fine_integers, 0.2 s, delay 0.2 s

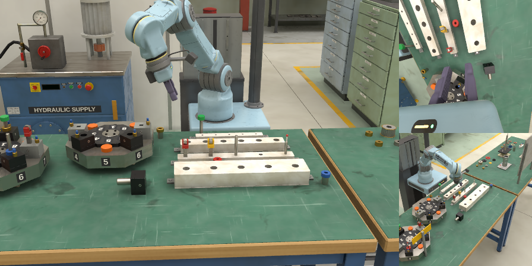R 628 -166 258, -1 37 -93, 100 -2 -2, 27. Base. Camera 1800 -152 655, -91 5 -40, 5 100 0
62811,-16644,25756,-20356,-19832,-3634,2654,0,0,0

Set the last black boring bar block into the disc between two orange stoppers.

64193,-19061,25101,-22065,-21426,-592,2654,0,-9,-1
